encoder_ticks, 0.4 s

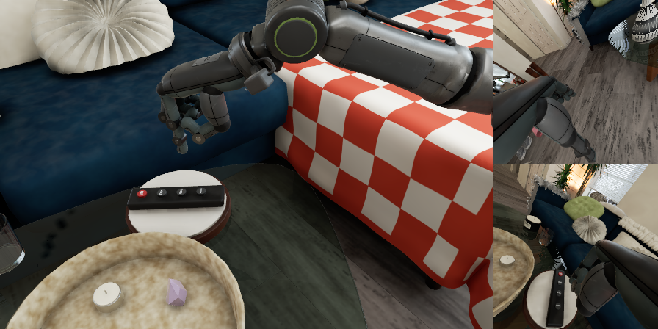R joints 19 39 93 31 -60 16, 717 -486 157, 24 4 -97, 97 -11 24, 0, tips 26 52 96, 21 56 148, 7 52 88, -12 48 79, -26 46 71. L joints 12 50 120 42 -86 26, 567 451 217, 0 0 -100, -100 0 0, 114, tips 18 13 147, 25 -124 148, 5 -125 149, -15 -125 145, -33 -123 122. Torso joints 432. Camera 529 -50 486, 16 -76 -63, -98 -17 -5
2264,2489,3111,2402,1361,2235,0,26,52,96,21,56,148,7,52,88,-12,48,79,-26,46,71,2190,2618,3411,2530,1067,2341,114,18,13,147,25,-124,148,5,-125,149,-15,-125,145,-33,-123,122,432

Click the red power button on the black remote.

2348,2400,2879,2348,1538,2165,0,26,52,96,21,57,149,7,52,88,-12,48,79,-26,46,71,2190,2619,3411,2531,1068,2342,114,18,13,147,25,-124,148,5,-125,149,-15,-125,145,-33,-123,122,432
